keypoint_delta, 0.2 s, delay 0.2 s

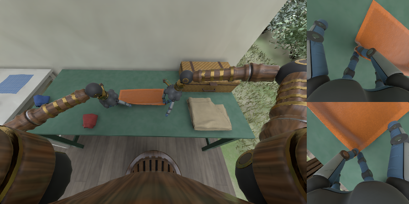R 101 687 458, -34 94 0, 94 34 0, 0, tips 0 -10 182, 116 0 177, 0 8 183, -115 0 177. L -296 689 454, 8 94 34, 24 -35 91, 0, tips 0 11 182, 115 0 177, -2 -8 183, -115 0 177. Base. Head 0 56. Camera 1554, 0 83 55, 100 0 0

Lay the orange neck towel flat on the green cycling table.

R509528463484491502483494501t500522487i500500500m499470483r500500500 L498528455506490518504496511t500478487i500500500m502528484r500500500 B500500500
